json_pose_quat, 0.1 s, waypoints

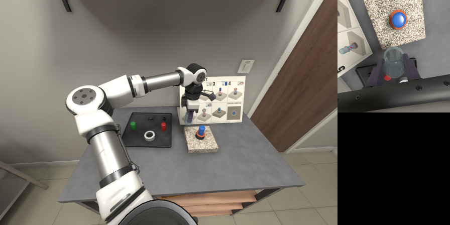R 656 -208 163, 1 0 -100, -98 21 0, 38. Base. Head -12 40. Camera 253 -17 557, 75 -16 -64, -21 -98 0
{"arm": {"position": [0.656, -0.208, 0.163], "rotation": [0.002, -0.629, 0.777, -0.002], "gripper": 0.038}, "base": [0.000, 0.000, 0.000], "head": [-0.208, 0.699]}

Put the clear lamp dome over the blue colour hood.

{"arm": {"position": [0.617, -0.268, 0.160], "rotation": [0.001, -0.610, 0.792, -0.002], "gripper": 0.036}, "head": [-0.205, 0.699]}
